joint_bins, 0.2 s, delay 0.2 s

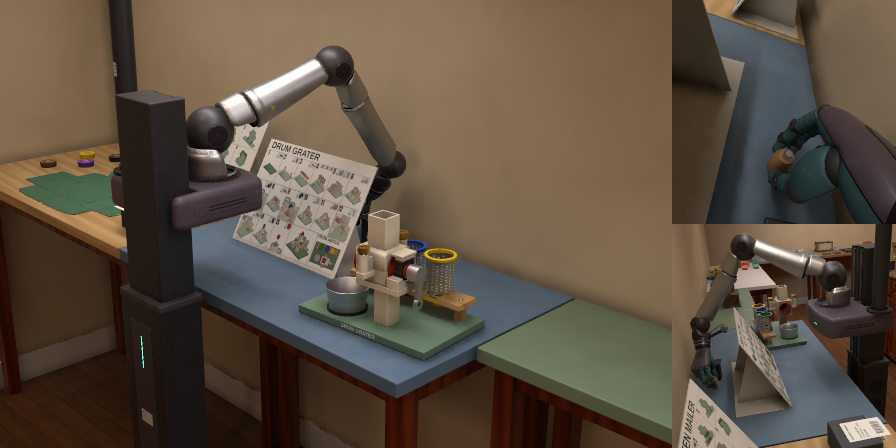R joints 16 69 8 76 41 53 -108, 555 29 915, -25 9 -97, 34 94 0, 19, tips 15 30 124, 24 63 126, 6 64 125, -9 40 58, -21 40 52. Torso joints 854. Base. Camera -1174 -1720 1759, 65 68 -32, 72 -69 0

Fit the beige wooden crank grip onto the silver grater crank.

127 112 126 134 128 136 134 9 128 129 127 128 128 128 128 128 128 128 128 128 128 129 127 128 128 128 128
